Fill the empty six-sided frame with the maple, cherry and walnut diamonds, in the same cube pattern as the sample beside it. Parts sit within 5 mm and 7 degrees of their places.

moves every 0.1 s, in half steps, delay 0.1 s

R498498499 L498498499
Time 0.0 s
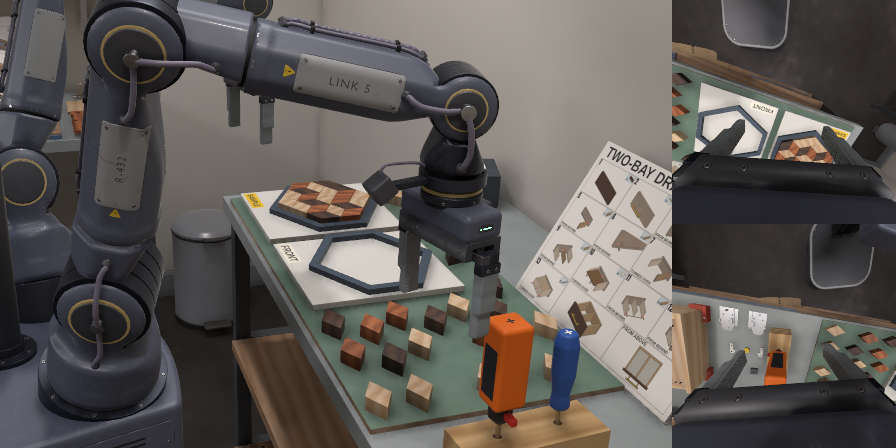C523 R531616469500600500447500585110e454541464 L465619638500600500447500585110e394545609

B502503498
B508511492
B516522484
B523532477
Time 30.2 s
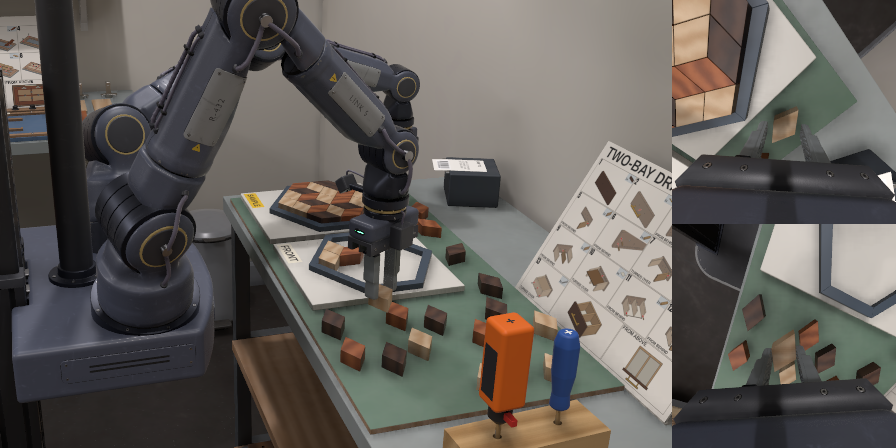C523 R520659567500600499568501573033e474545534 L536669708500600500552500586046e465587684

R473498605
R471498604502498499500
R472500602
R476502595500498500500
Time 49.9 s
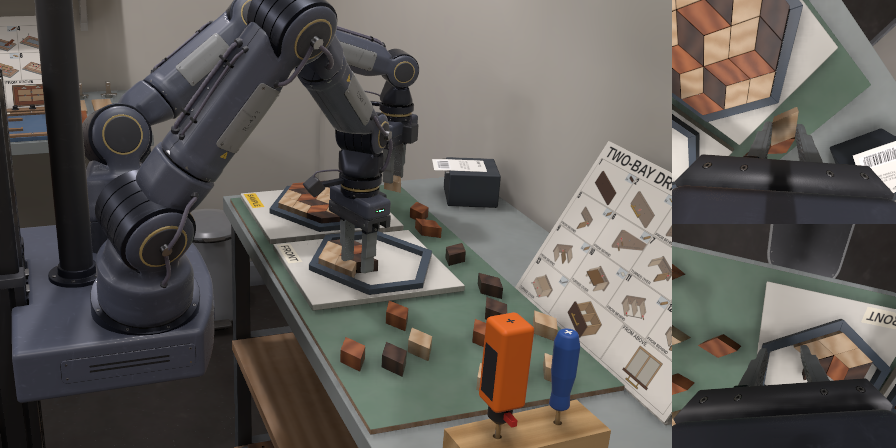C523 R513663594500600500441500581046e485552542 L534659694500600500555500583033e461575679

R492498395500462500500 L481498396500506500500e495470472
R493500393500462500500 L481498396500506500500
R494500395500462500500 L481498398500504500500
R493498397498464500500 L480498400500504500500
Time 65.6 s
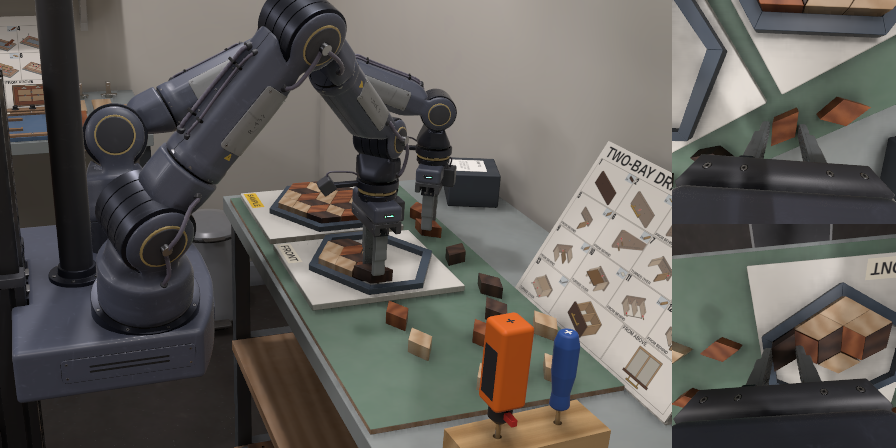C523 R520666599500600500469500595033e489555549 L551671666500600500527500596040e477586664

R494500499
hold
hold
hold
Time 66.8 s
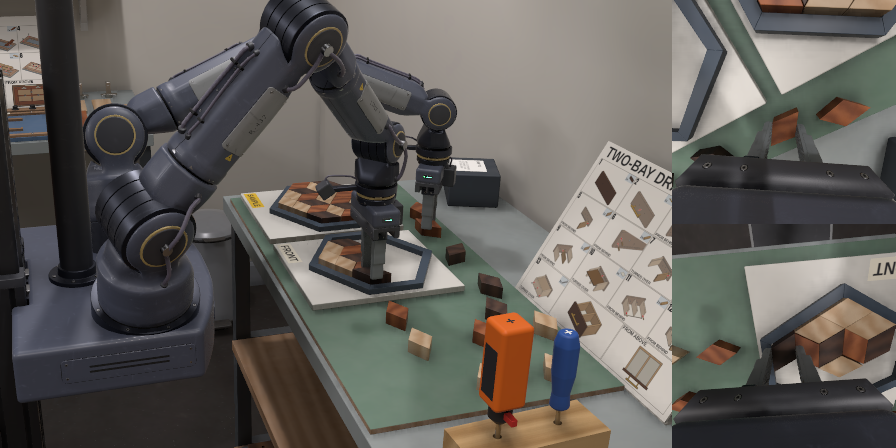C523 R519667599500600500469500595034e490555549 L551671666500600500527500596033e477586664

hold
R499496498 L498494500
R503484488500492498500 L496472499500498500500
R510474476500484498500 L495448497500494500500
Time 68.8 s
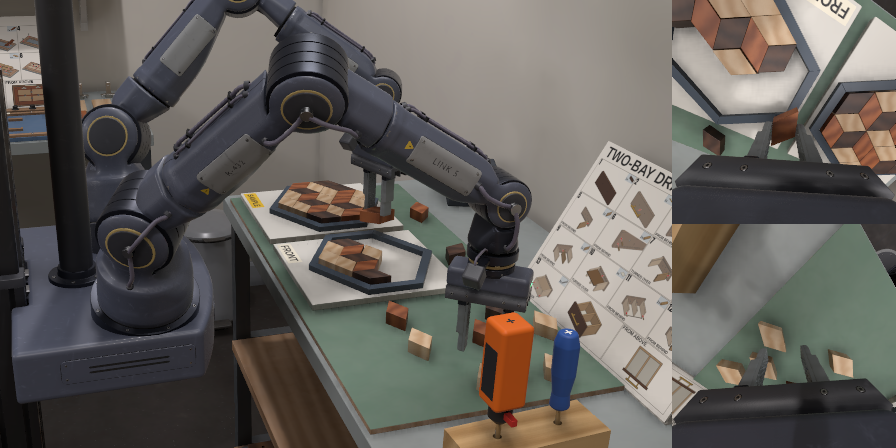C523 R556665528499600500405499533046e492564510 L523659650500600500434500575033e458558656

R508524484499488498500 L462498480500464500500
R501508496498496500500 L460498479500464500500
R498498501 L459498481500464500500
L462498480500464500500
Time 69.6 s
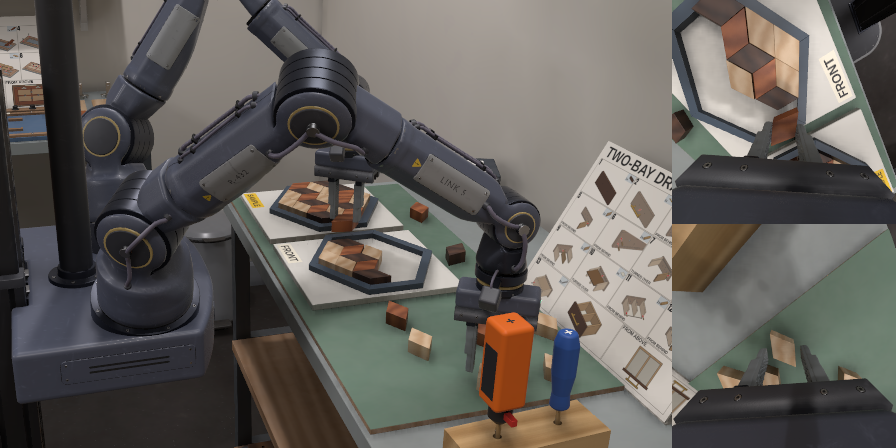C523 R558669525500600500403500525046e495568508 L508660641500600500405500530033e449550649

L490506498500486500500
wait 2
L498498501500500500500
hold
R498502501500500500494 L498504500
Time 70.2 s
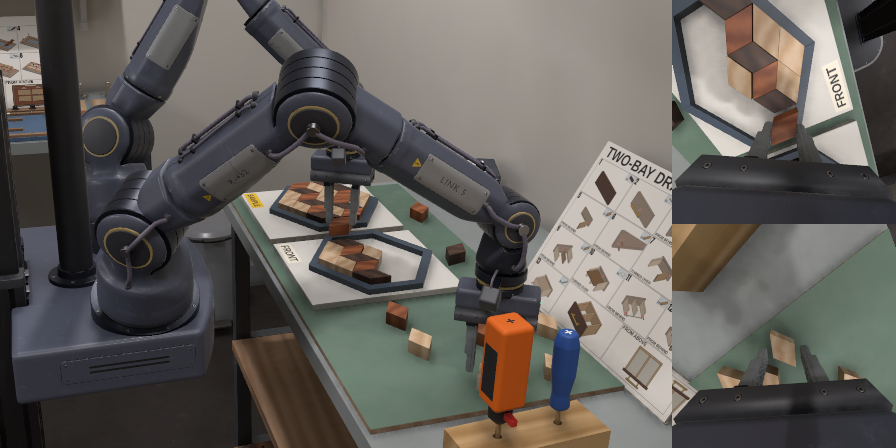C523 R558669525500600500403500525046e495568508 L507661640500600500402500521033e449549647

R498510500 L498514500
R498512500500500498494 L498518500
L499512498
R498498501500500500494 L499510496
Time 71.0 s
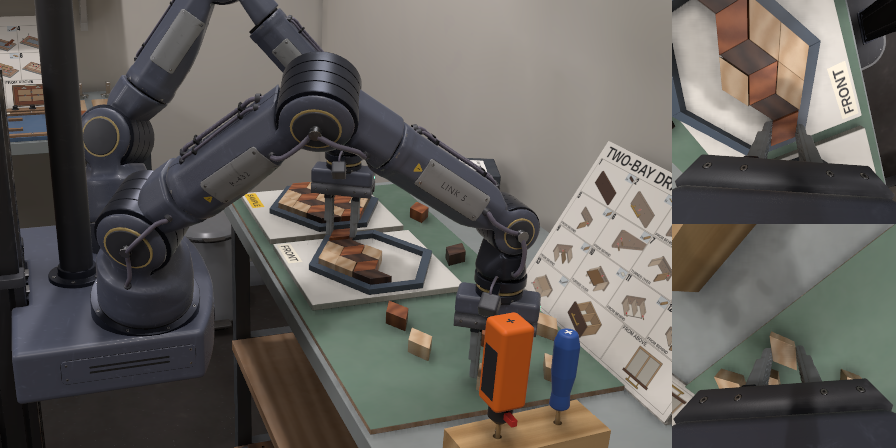C523 R558671525500600500403500525034e495569508 L507667639500600500402500521033e453551646

hold
R498498501500500500494
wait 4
L495500503
hold
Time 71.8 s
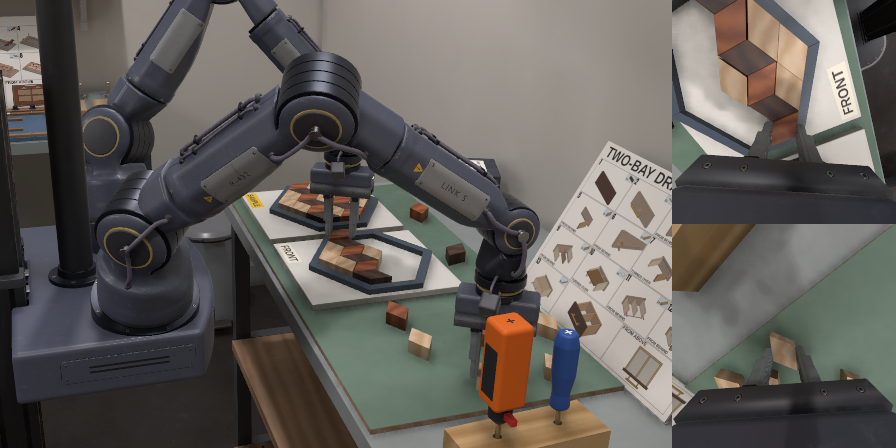C523 R558671525500600500403500525033e495569508 L507667639500600500402500521033e453551646

hold
L498500501500500500513
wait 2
L498498501
hold
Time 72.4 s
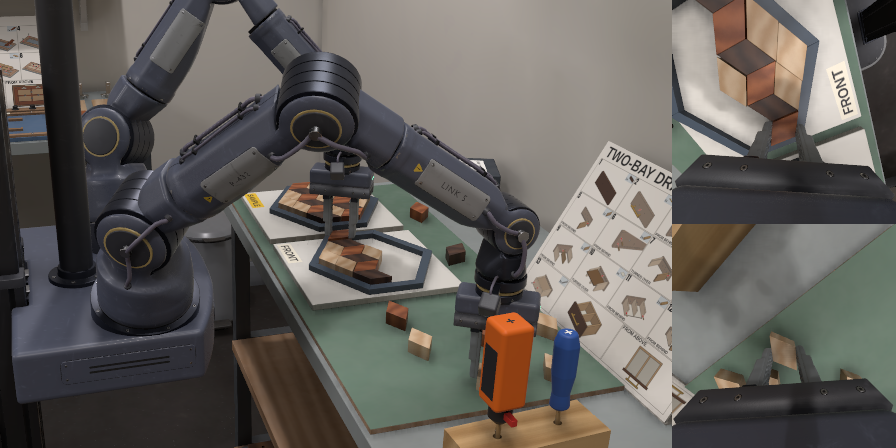C523 R558671525500600500403500525033e495569508 L506667639500600500402500521039e453551646

hold
R498494501 L500496502
R498472501 L504484509500502500500
R496448509 L515474522498504500500
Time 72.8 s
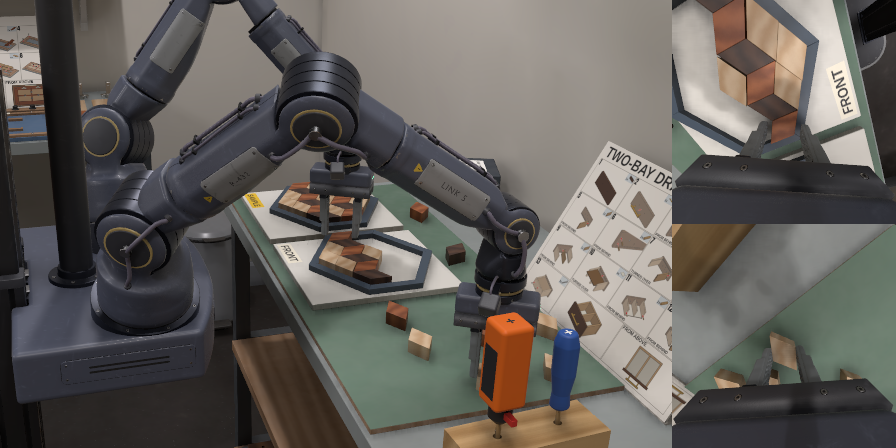C523 R558671525500600500403500525033e495569508 L507666639500600500402500521046e452551646

R486440531 L536480546498508500500
R475446558500498500500 L557492568500510500500
R468468576 L566498579500508500500
R464488590e498486522 L570498582500508500500
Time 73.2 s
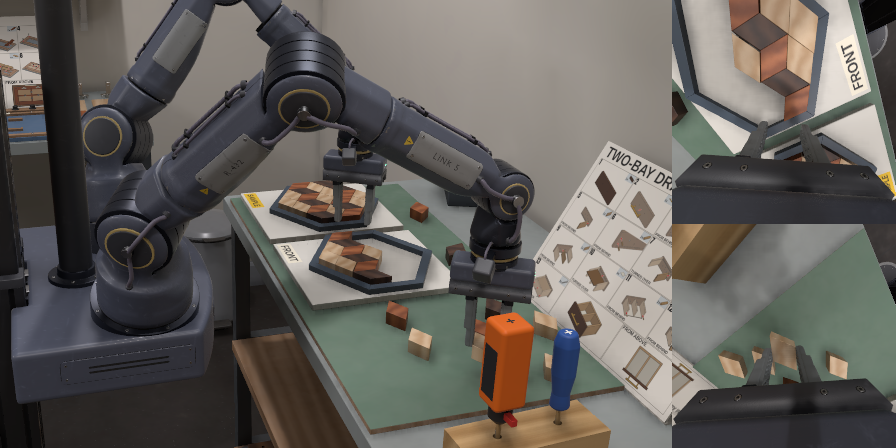C523 R555660532500600500403500524033e491563510 L514663649500600500404500527046e454554651

R461498593 L568500582500510500500
R462500591500498500500 L568500582500510498500
R460498593 L569498584500510498500
R460498593 L568500581500510498500
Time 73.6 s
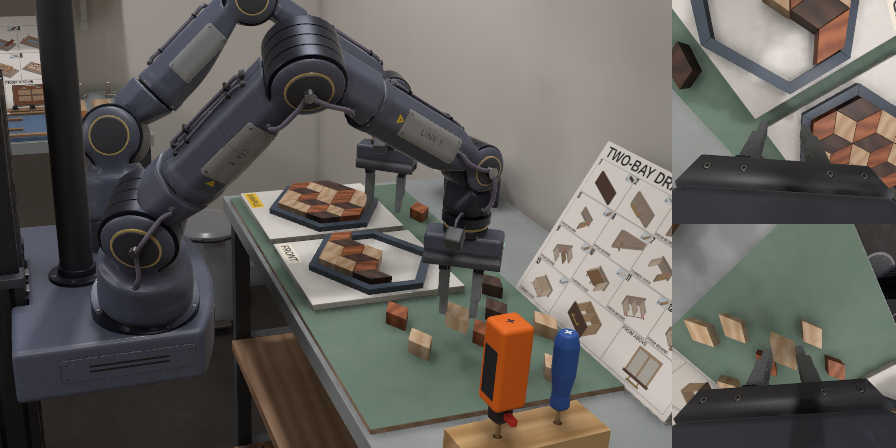C523 R548659551500600500403500523033e491560516 L530663667500600500406500533046e463564658

R461498593 L562506574500510498500
R461498593500498500500 L555512566500508498500
R462498591 L539526547500508498500
R462498591 L525534531502506500500
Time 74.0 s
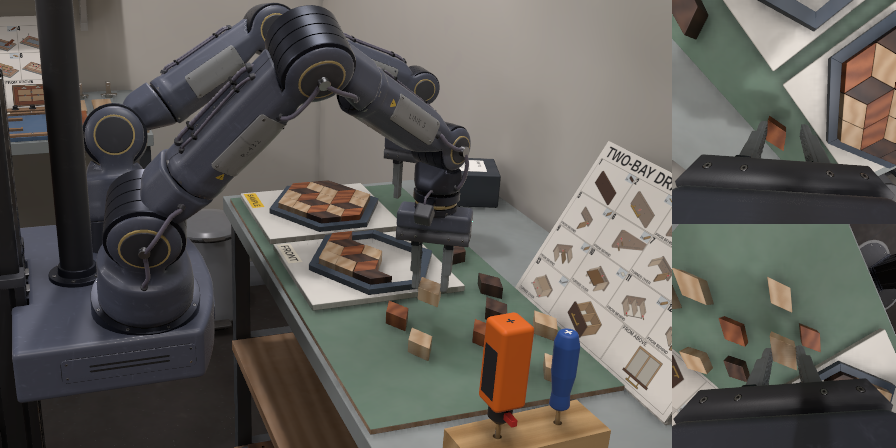C523 R540659572500600500403500523033e492558525 L544664683500600499408500540046e473579665

R462498591 L513522516502504500500
R462500589502498500500
R464500584 L499498498500500498500
R469502573
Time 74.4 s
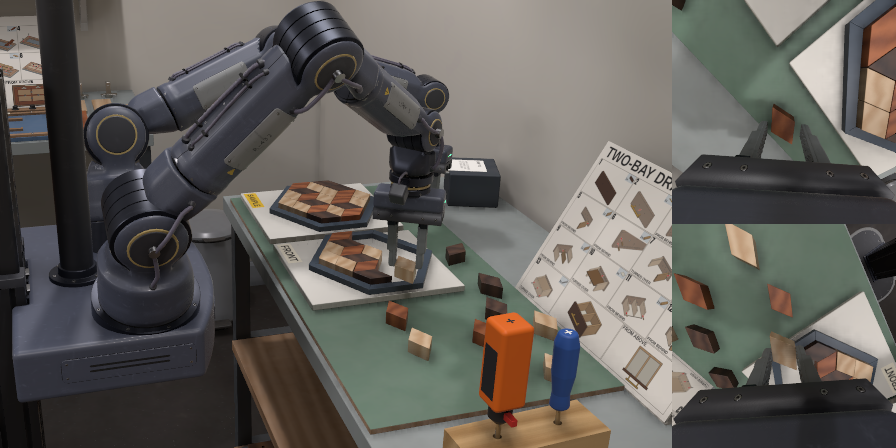C523 R532659593500600500402500522033e495559537 L548669687499600500410499543046e476587666

R478508552
R485510533
R492506516
hold
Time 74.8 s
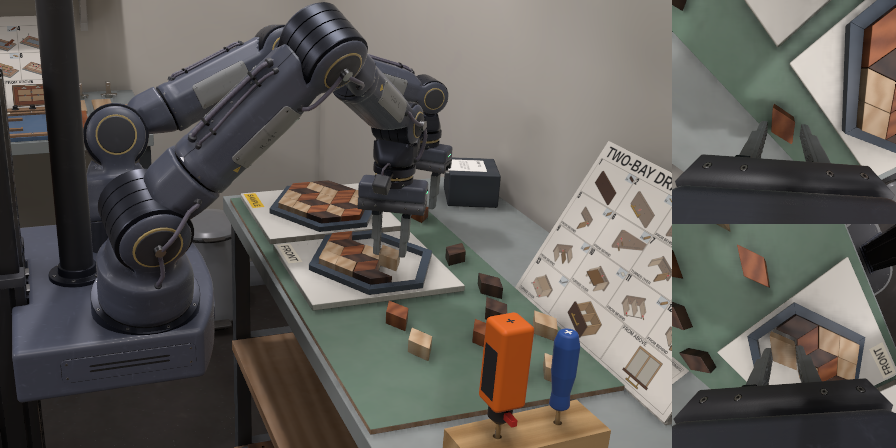C523 R527660605500600500402500521033e496561545 L548669687500600500410500543046e476587666

hold
R499498498500498500500
R498498500
hold
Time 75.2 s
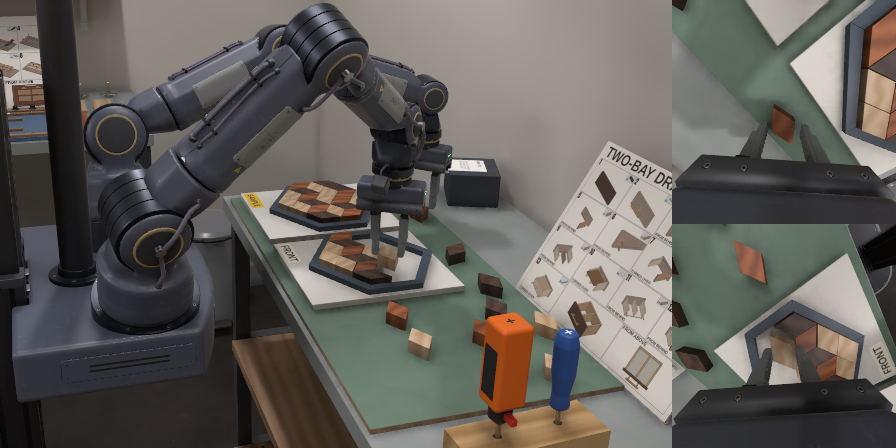C523 R526661606500600500402500521033e496561546 L548669687500600500410500543046e476587666

L499498498
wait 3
R499512498 L498506500500500500494
R499524498 L498512500
R498526500 L498510500500498498494
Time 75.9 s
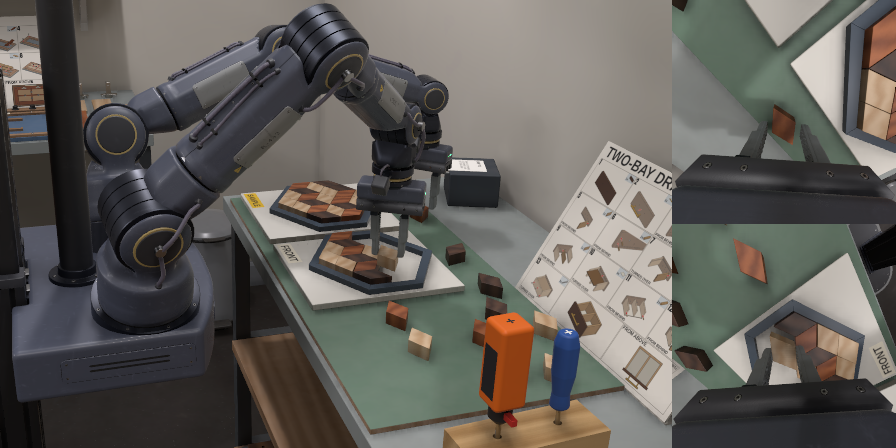C523 R526662606500600500402500521033e497561546 L548670687500600500410500543046e476587666

R498520500 L498502500500498498494
R492512498 L499496498500500500500
R489504495e503504495 L499496498
hold
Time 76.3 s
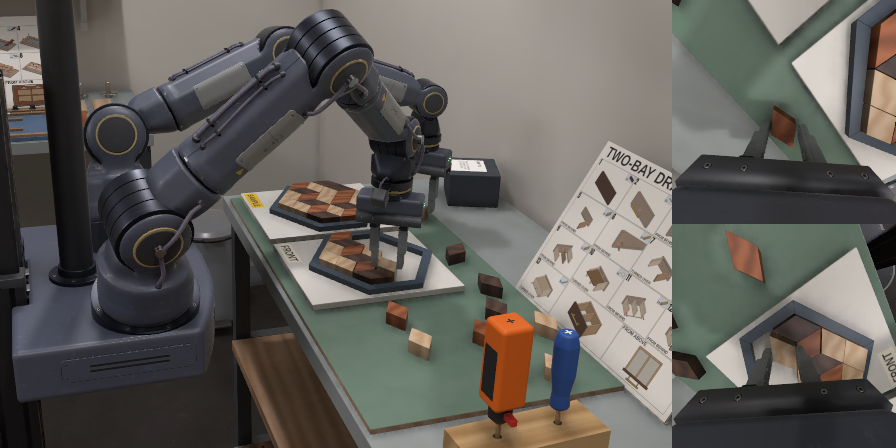C523 R526667606500600500402500521033e498563547 L548671687500600500409500543040e477587666

R497498497 L496498499500500500494
hold
L498498500500500500494
hold
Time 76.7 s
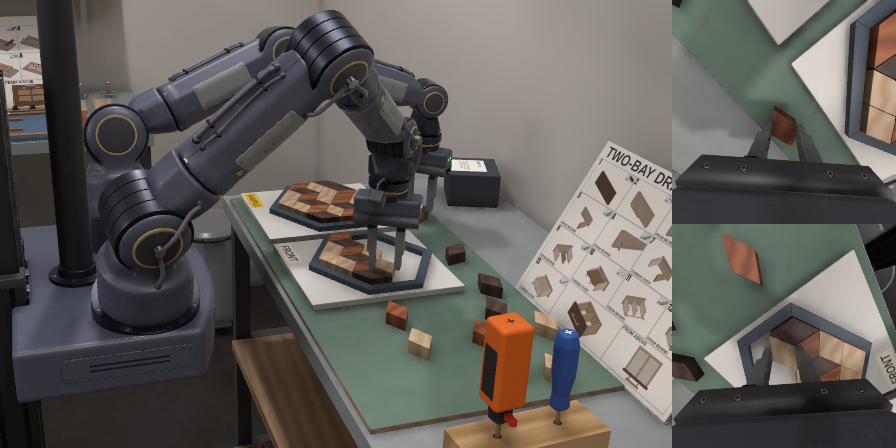C523 R525667605500600500402500521033e498563546 L548671687500600500410500543033e476587666

hold
hold
hold
R498498500500500500513
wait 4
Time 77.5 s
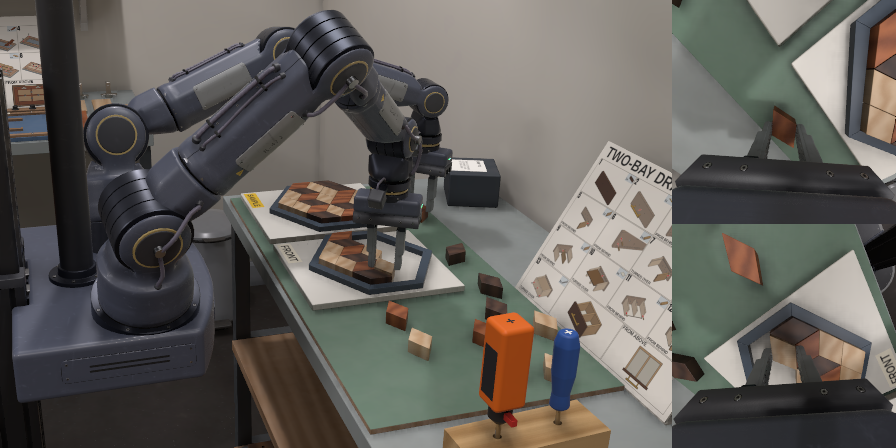C523 R525667605500600500402500521041e498563547 L548671687500600500410500543033e477588666

hold
R501492494 L499484498
R508480486 L497460495500502500500
R523476469 L491444477500510498500
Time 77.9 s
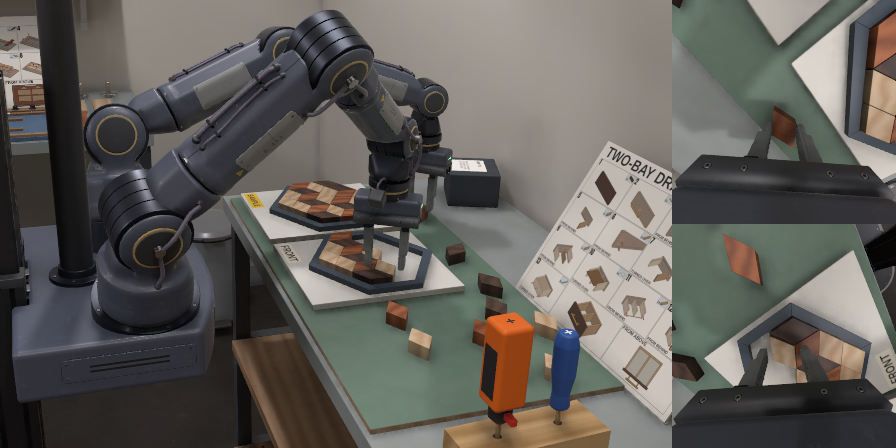C523 R526666605500600500402500521046e498563546 L548670687500600500410500543033e476587666

R543482445 L484442448500522498500
R556492428 L478456424500530500500
R562496421 L473478404500532502500
R562498421500498498500 L469494397500532502500
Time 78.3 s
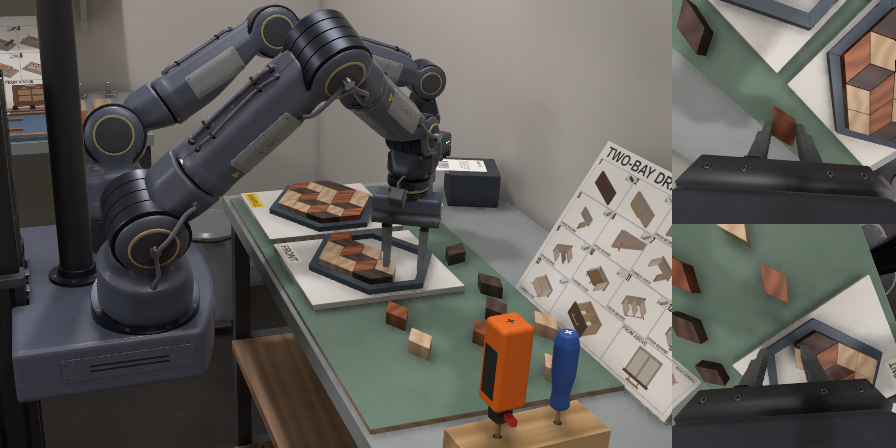C523 R534662594500600500402500521046e498562538 L545659677501600500417501555033e472576662

R564498419 L468498393500532500500e483464471
R562500421 L469498395500530500500
R561500423 L469498395500530500500
R561500425500498500500 L471498397500532500500
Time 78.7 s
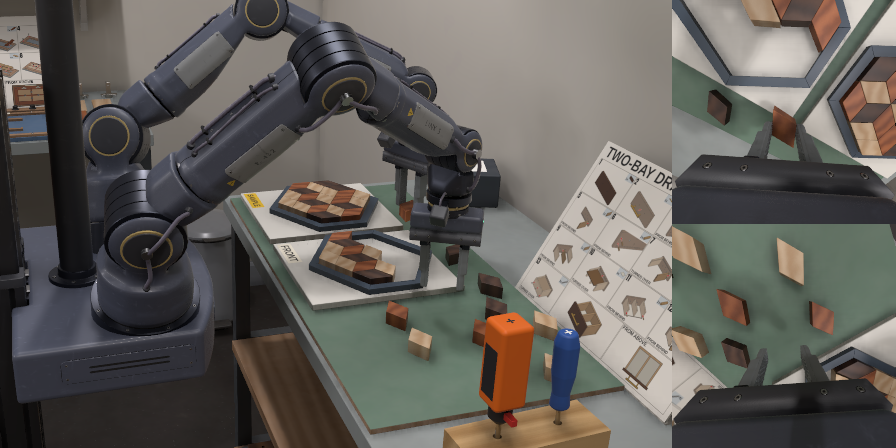C523 R548662577500600501402500520046e499565529 L539659654500600500432500574033e468567655

R561498423 L469500395498532500500
R561498423 L472500402498530500500
R561498425 L473500411500530500500
R561500423 L478504426500530502500
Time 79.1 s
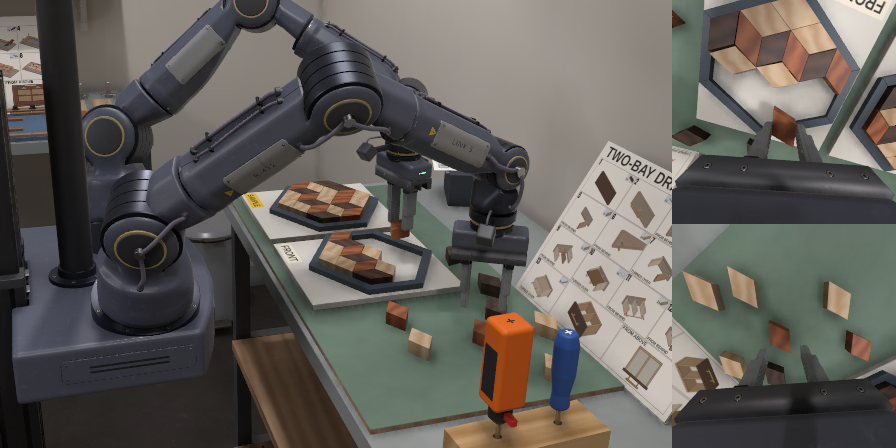C523 R562662560500600501402500519046e502569523 L533659631501600500452500588033e465562647

R561498423498498500500 L482510448500526502500
R558502428 L489510472498518500500
R554508435
R543520447 L496498499
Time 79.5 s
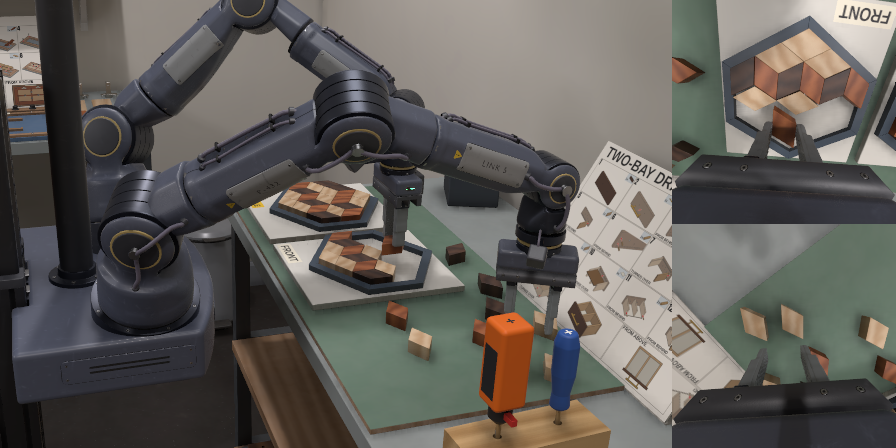C523 R576663543499600500402499518046e506577519 L530661619500600500469500595033e466562643

R528532462
R514530479
R504514493
hold
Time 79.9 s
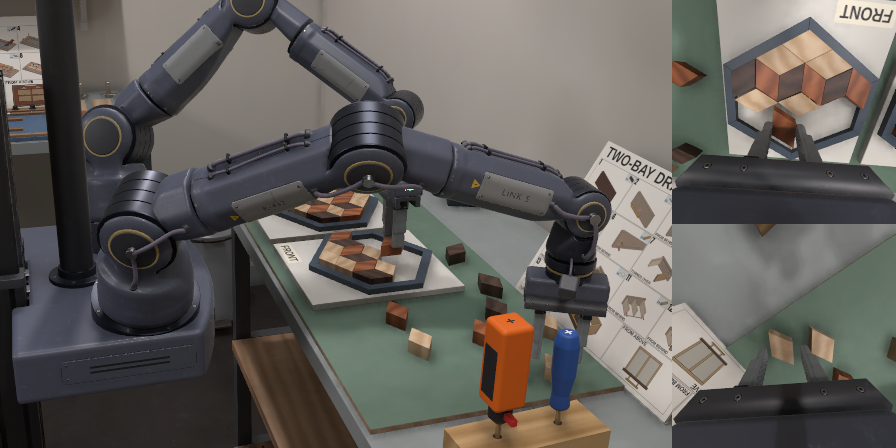C523 R583669534499600500402499518046e510586518 L529661619500600499470501595033e466562643

hold
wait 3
R498496501 L499500504
hold
hold
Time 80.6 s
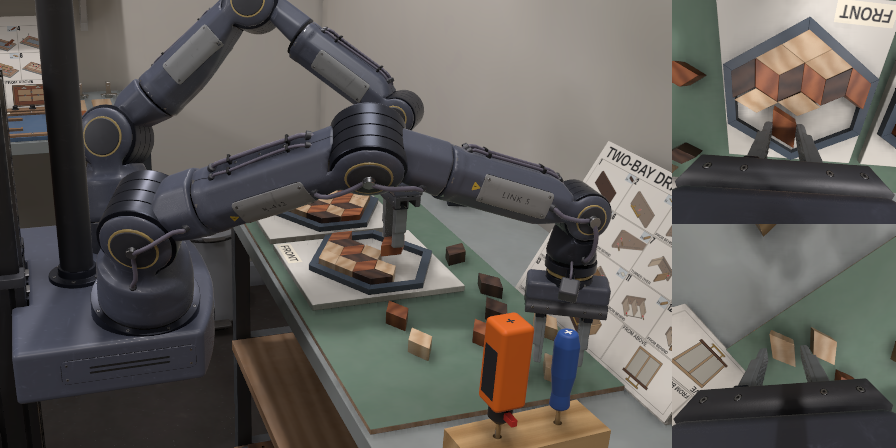C523 R584669533500600500402500518046e511586518 L530661619500600499470501595033e466562643

hold
L495510503
L497522505
L497526505
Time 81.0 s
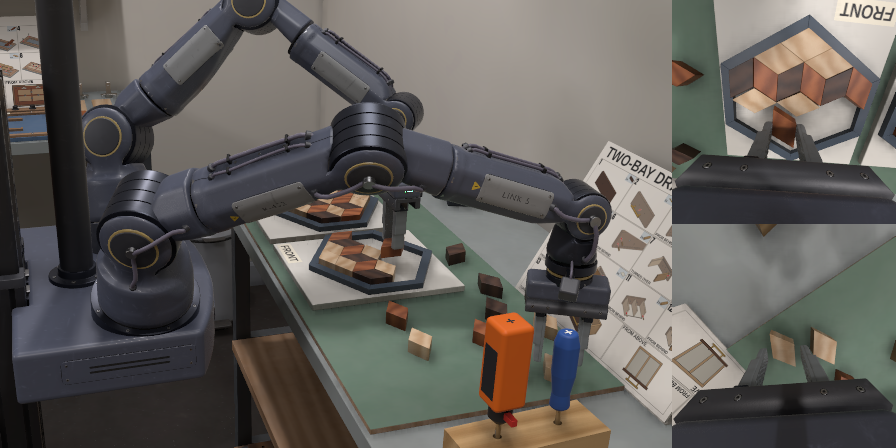C523 R584669533500600500402500518046e511586518 L529663620500600499470500595033e466562643

L498520501
L492512500
L488504499
hold
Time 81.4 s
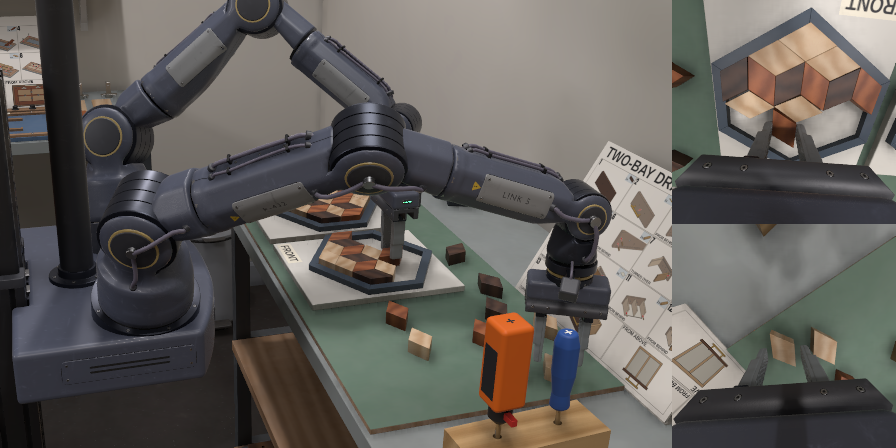C523 R584669533500600500402500518046e511586518 L529667620500600499470501595033e468564643

L496498501
hold
hold
L496498501502500500513
hold
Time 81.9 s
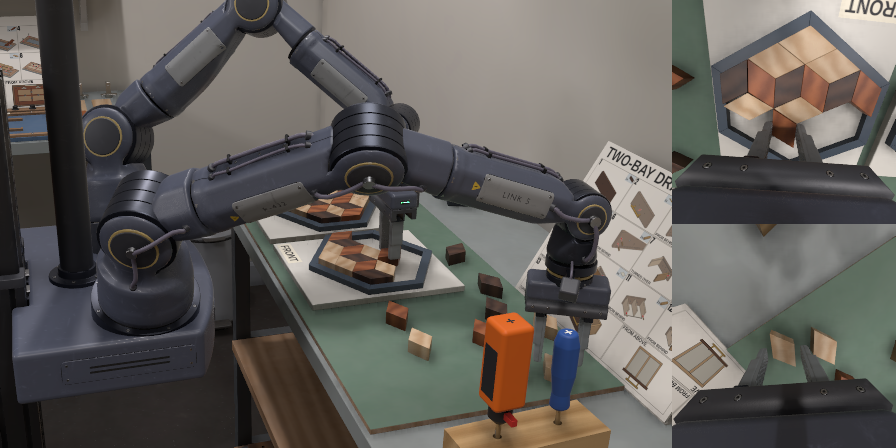C523 R584669533500600500402500518046e511586518 L528667620500600499470501595033e467564643

hold
hold
hold
hold
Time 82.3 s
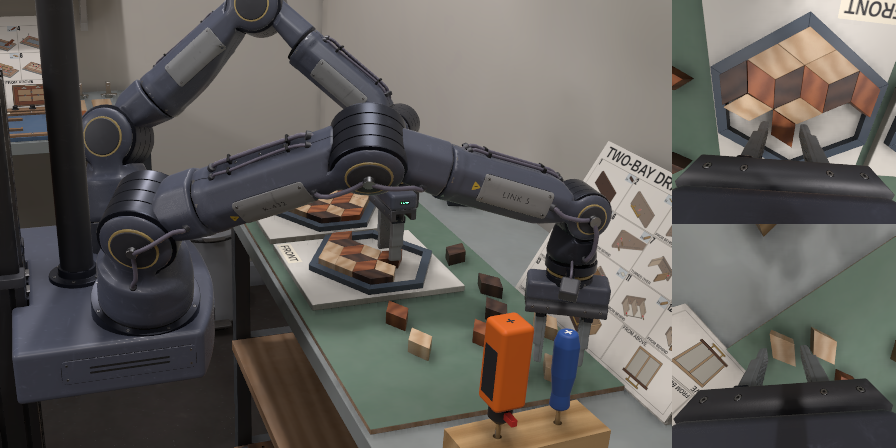C523 R584669533500600500402500518046e511586518 L528667619500600500470500595046e467564642

L503492503500498500500
L513478507500494500500
L533476517500490500500
L558486531500488500500
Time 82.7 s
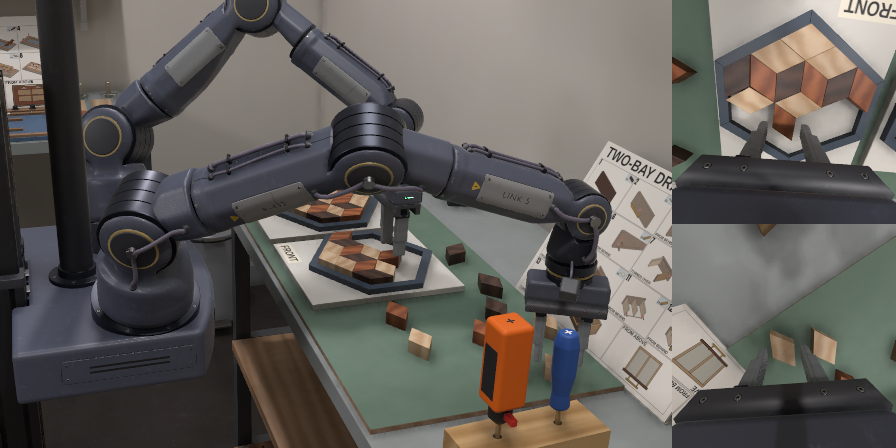C523 R584669533500600500402500518046e511586518 L530664620500600500467500594046e467563642

L576494540498486500500
L584498542500484500500
L579502539500484498500
L573510537500484498500
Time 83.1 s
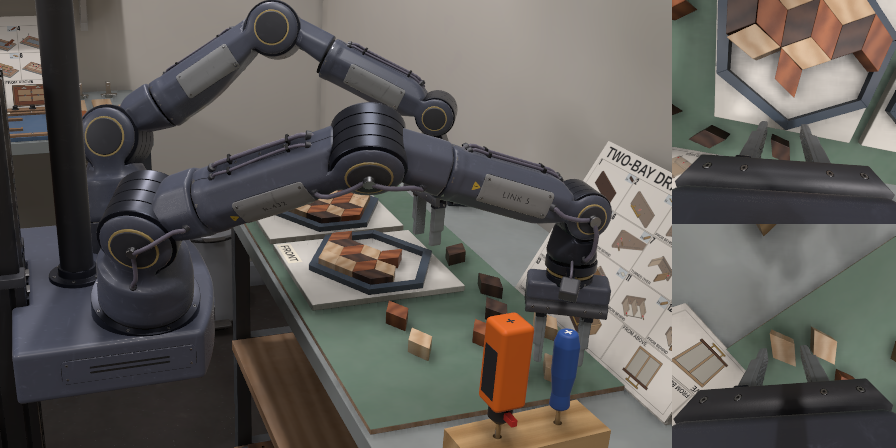C523 R584669534500600500402500518046e511586518 L548663629499600500456499590046e475573643

L558520531500486498500
L542534523500488500500
L522530512500492500500
L507512506
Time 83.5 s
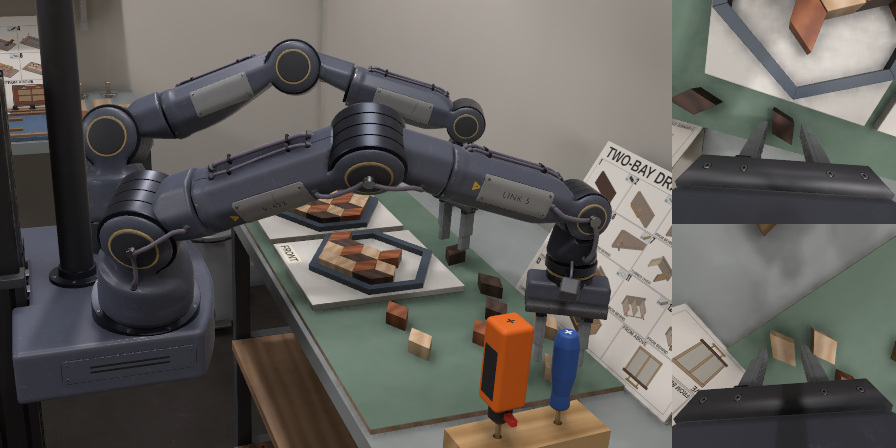C523 R584669533500600500402500518046e510586518 L559669634499600500448499585046e483589642

L500500502
hold
hold
L498506501499500498494
L498512500
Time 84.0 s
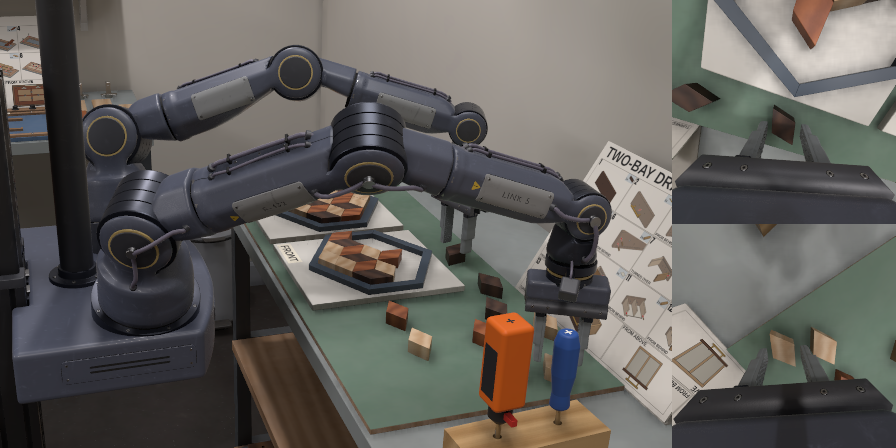C523 R584669533500600500402500518046e510586518 L560669635499600500447499585046e484591641

L498508500500498498494
L498502501500498500494
L496498501500500500500
hold
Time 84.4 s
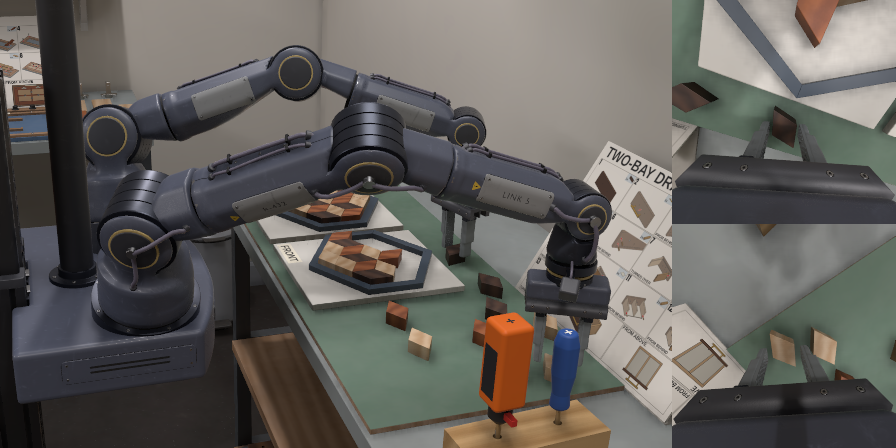C523 R584669533500600500402500518046e510586518 L560671634500600500446500584040e484592642

L498498501500500500494
L498498501500500500494
hold
hold
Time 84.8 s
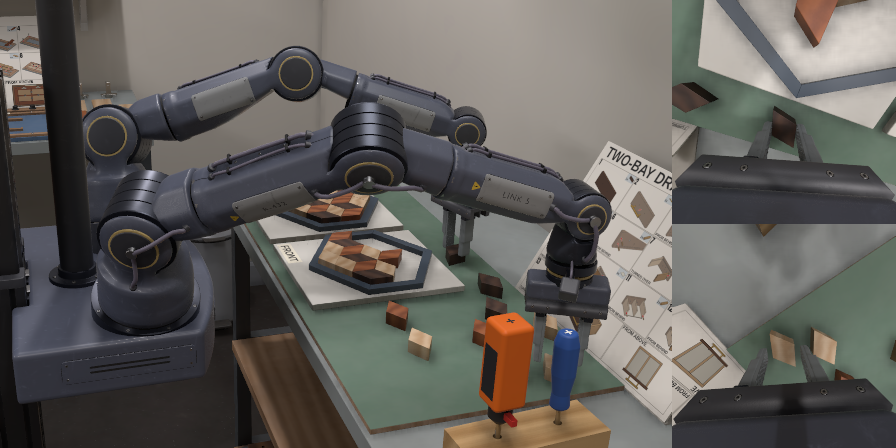C523 R584669533500600500402500518046e510586518 L560671635500600500447500585033e484592642

L496472501500502500494
L494448499500506500500
L487438493500520500500
L479448484500532500500
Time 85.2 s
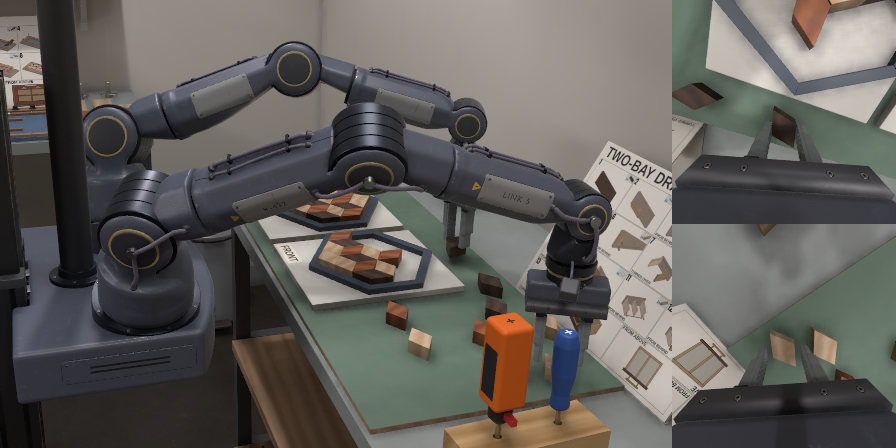C523 R584669533500600500402500518046e510586518 L560666634500600500448500586033e483589642

L471468478500538500500
L467490475500538500500
L465498475500538500500
L465498475498538500500
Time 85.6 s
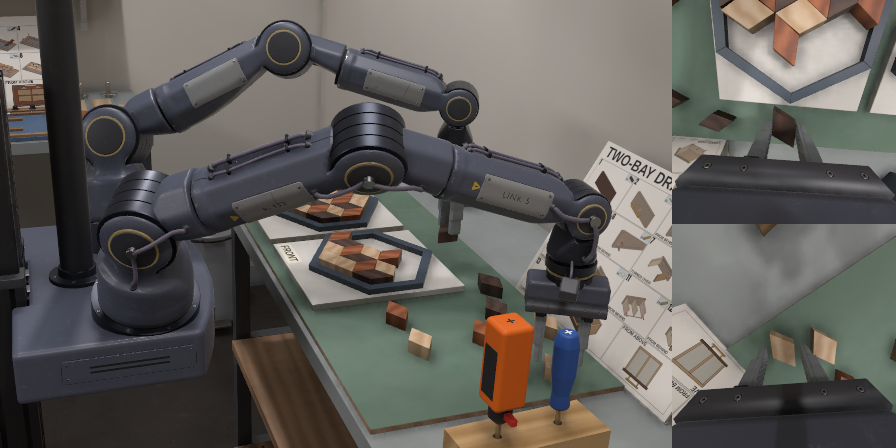C523 R584669533500600500402500518046e510586518 L555659630500600500473500596033e479580642

L467498475498538500500
L467498475500538500500
L468498473500538500500
L466498473500538500500
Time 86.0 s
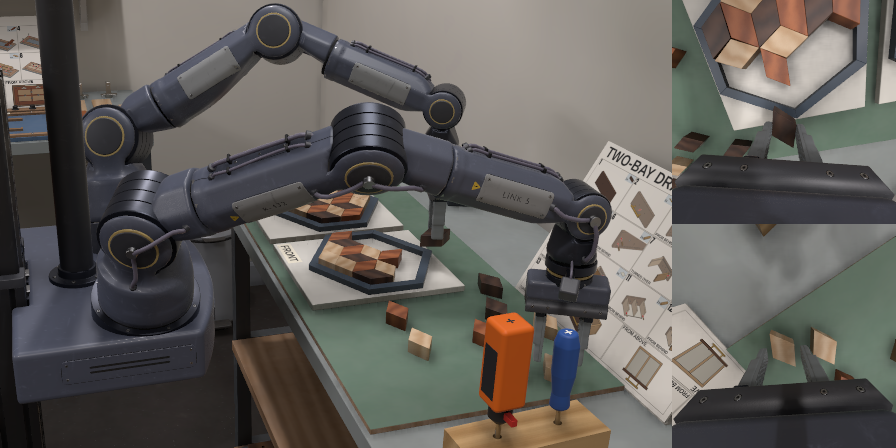C523 R584669533500600500402500518046e510586518 L548659624500600500502500600033e476574642

L465498475500538500500
L467498475500538500500e491488510
Re501506496 L467498475500538500500
L467498475500538500500
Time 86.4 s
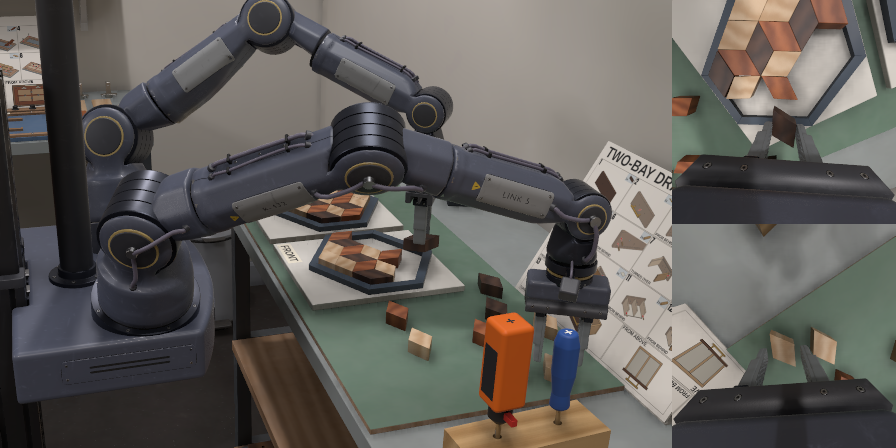C523 R584669533500600500402500518046e511586518 L541659618500600500531500595033e473570643

L467500475500538500500
L472502480500538500500
L481506487500534500500
L486510492500526502500
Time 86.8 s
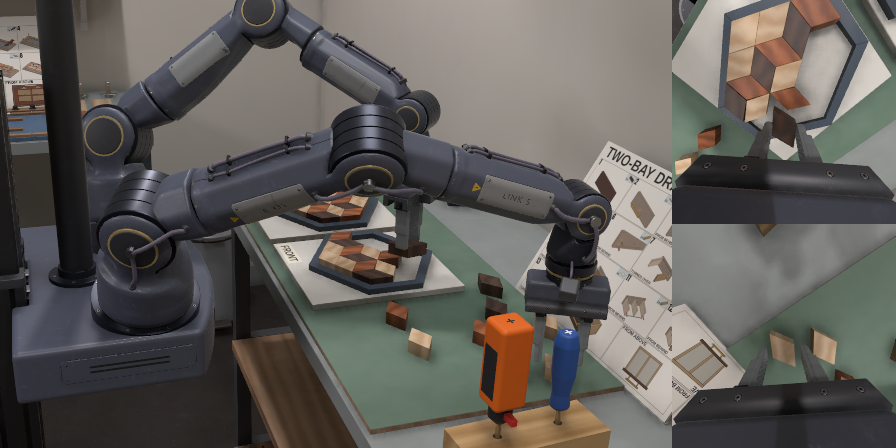C523 R584669533500600500402500518046e511586517 L535659612500600500558500582033e470567644

L491508496500514500500
hold
hold
L498498501500500500500
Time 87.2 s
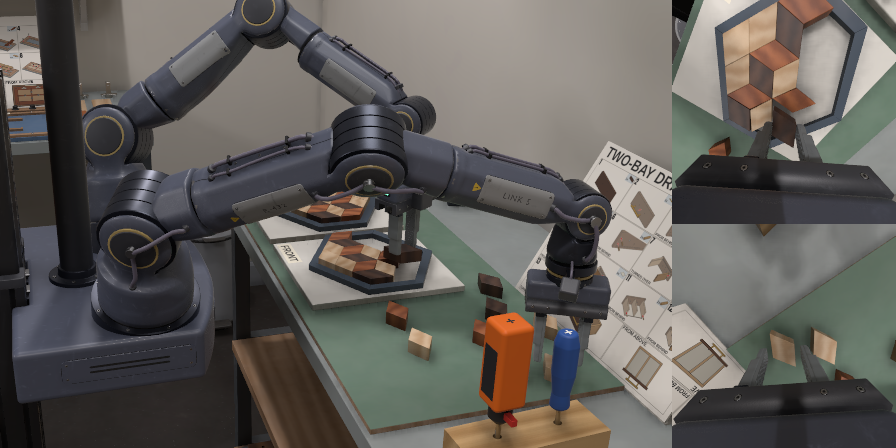C523 R584669533500600500402500518046e511586517 L533661611500600500567500574033e471568645

R498498501500498498494
R498506501 L498508501
R498512501500500500494 L495516503
L489516503
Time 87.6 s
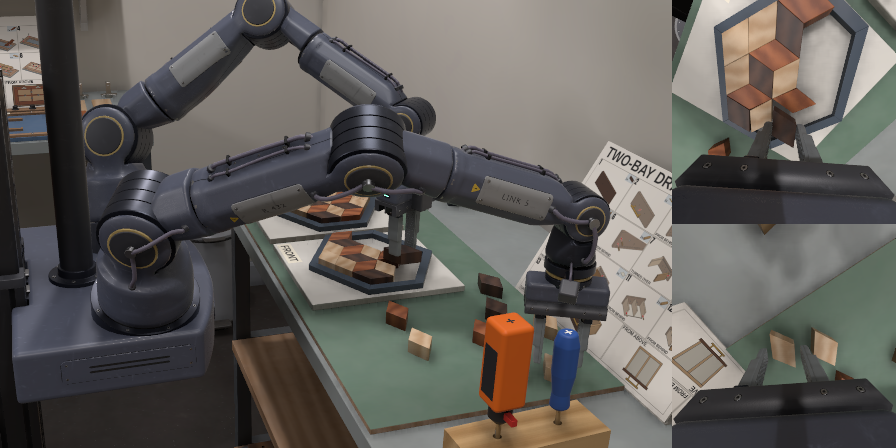C523 R584670534500600500401500517044e510586517 L533662611500600500567500574033e471568645

R498500501500500500494 L485510502
L489510503
L495514503
L496512501
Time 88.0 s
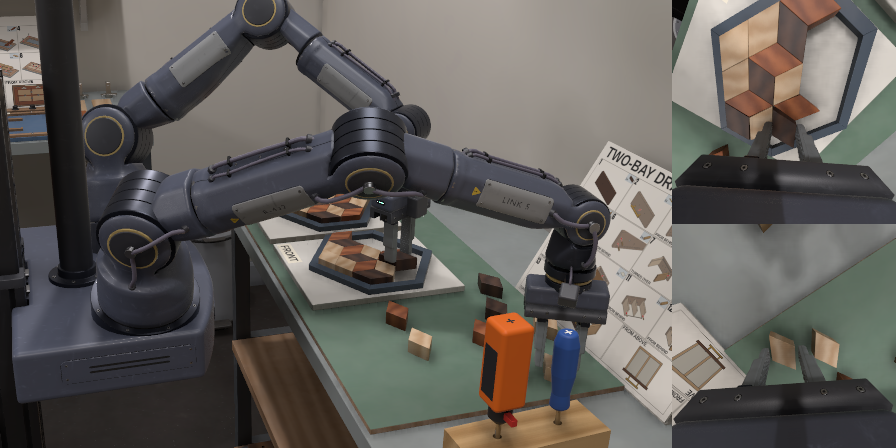C523 R584671534500600500402500517040e511587517 L531665612500600500567500574033e471568645

L494504500
R498498501500500500494
L496498501
R498498501500500500494
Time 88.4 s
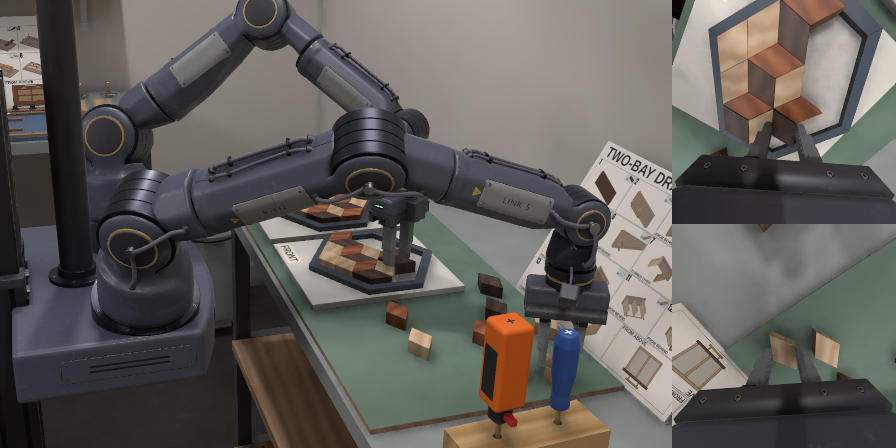C523 R584671534500600500402500517033e511587517 L531667612500600500567500574033e471569645

hold
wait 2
L498498501498500500513
hold
L498498501500500500500
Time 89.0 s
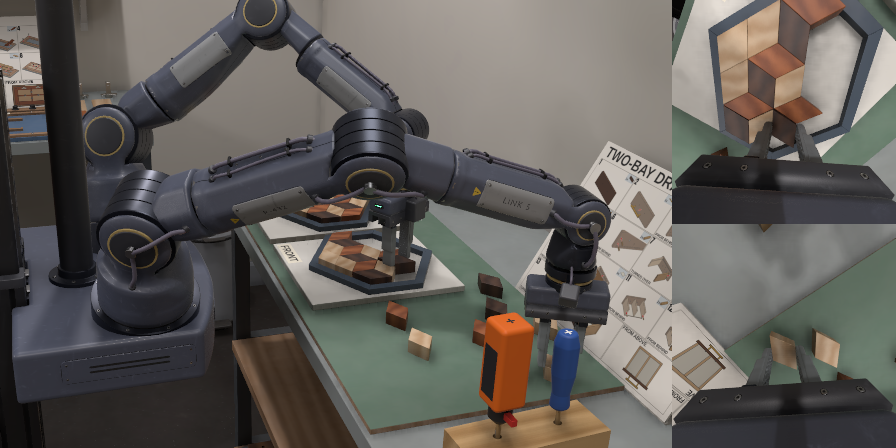C523 R584671534500600500402500517033e511587517 L531667612500600500567500574033e471569645

hold
hold
hold
R497484503 L494492507500498500500
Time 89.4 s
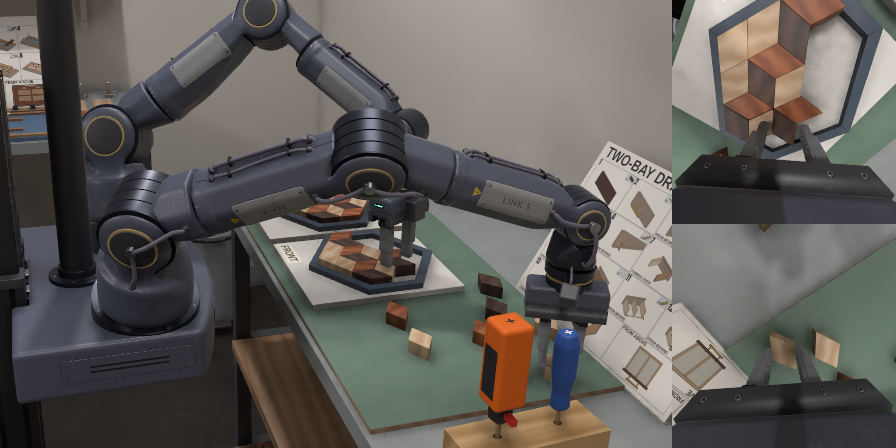C523 R584671534500600500402500517033e511587517 L531667612500600500567500574046e471569645

R495460505 L486478513500494500500
R485442519 L472460530500490500500
R471438540 L456444551500488500500
R457452563 L443442568500486500500
